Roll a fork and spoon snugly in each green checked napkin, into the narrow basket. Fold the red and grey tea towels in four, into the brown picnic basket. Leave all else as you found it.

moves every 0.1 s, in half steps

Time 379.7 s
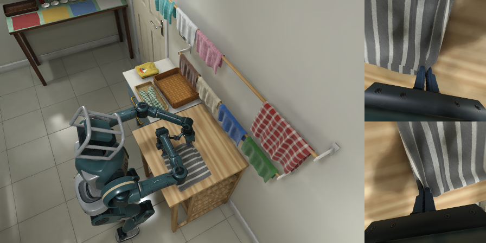C554 R485870449507599487544485411002e508814386 L524873468505599489456513589005e449812495

R514454475498494499500 L506452485495494496500
R516448470496490499500 L506446485494490498500
R519440467496488499500 L506438483494488498500
R520438465496488499500e509454469 L506438483496488499500e501464498
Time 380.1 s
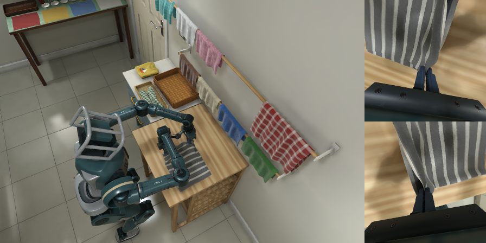C554 R488859442508599486549484415002e510806380 L525861464508599485451517585005e449808495

R519440467495488496500e507440471 L506440483496488499500
R516450470494488498500e503444475 L505450487496490499500
R511462476494488498500e500458483 L504462491495490496500
R507478488496492499500e499474491 L503478493497490497500
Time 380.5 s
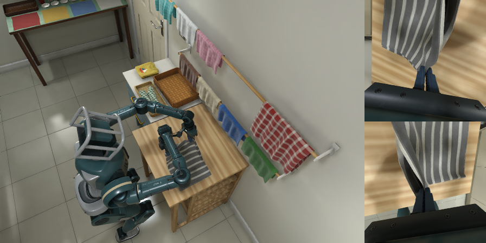C554 R492849436511598484556480420002e511796375 L526850462511598484444520581005e449802495

R504492495498496499500
hold
R500500500
L499500502
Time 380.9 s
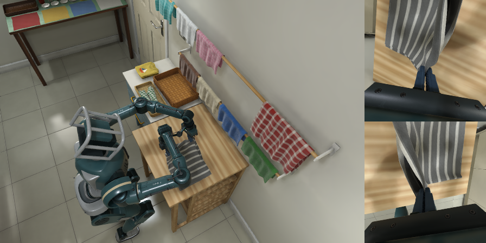C554 R492847435512598483558479421002e511794375 L526849461512598484442521579005e449801495

hold
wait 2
L499498502
hold
hold
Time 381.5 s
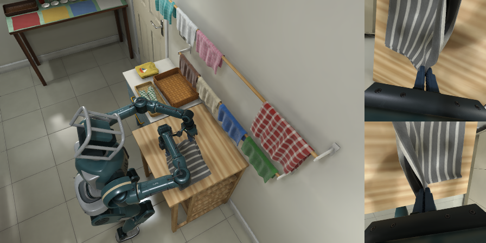C554 R492847435512598483558479421002e511794375 L526849461512598484442520579005e449801495

hold
hold
R504492495497490497500e496478500 L500494500495490496500
R508484490495478492500e492458499 L497484501492480493500
R512470485493474491500e492456493 L492470504493474491500
